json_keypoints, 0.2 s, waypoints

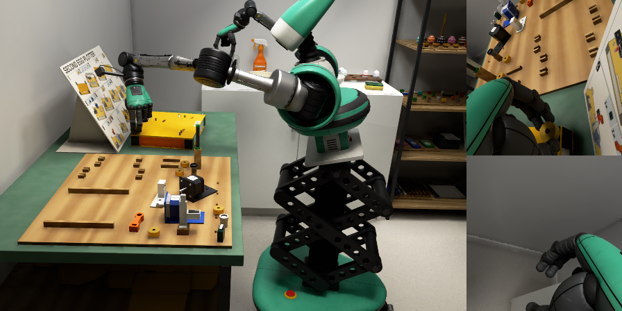R 476 -419 1052, 0 0 -100, 98 -20 0, 40, tips 15 19 125, 23 74 126, 6 74 125, -10 40 66, -22 39 60. L 620 256 911, 0 0 -100, 55 -84 0, 17, tips 15 -29 124, 23 -62 124, 6 -60 123, -10 -40 61, -21 -40 55. Base. Camera 63 1509 1378, 17 -91 -38, -98 -20 3
{"right": {"points": [476.1, -418.4, 1171.6, 446.4, -412.8, 1051.7, 505.0, -424.5, 1051.5], "thumb": [14.9, 19.4, 124.7], "index": [23.4, 73.9, 125.5], "middle": [6.2, 74.4, 125.1], "ring": [-9.7, 40.3, 66.3], "little": [-21.6, 39.4, 60.0]}, "left": {"points": [620.0, 255.6, 1030.8, 630.5, 240.7, 910.8, 610.4, 271.6, 910.9], "thumb": [15.3, -29.3, 124.1], "index": [23.2, -61.9, 124.5], "middle": [6.0, -60.3, 123.2], "ring": [-9.8, -39.9, 60.6], "little": [-20.9, -39.8, 54.9]}, "base": [0.0, 0.0, 0.000]}

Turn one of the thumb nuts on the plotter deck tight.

{"right": {"points": [476.1, -418.5, 1172.9, 446.5, -413.0, 1053.0, 505.2, -424.7, 1052.9], "thumb": [15.2, 19.7, 124.6], "index": [23.4, 74.1, 125.5], "middle": [6.2, 74.4, 125.3], "ring": [-9.6, 39.8, 66.4], "little": [-21.3, 39.4, 59.1]}, "left": {"points": [618.9, 258.0, 1030.1, 621.3, 247.4, 910.1, 617.6, 269.2, 910.2], "thumb": [16.3, -46.3, 119.1], "index": [22.5, -57.3, 123.3], "middle": [6.0, -58.6, 122.0], "ring": [-9.8, -39.9, 58.3], "little": [-20.8, -39.8, 53.3]}, "base": [0.0, -0.6, 0.000]}
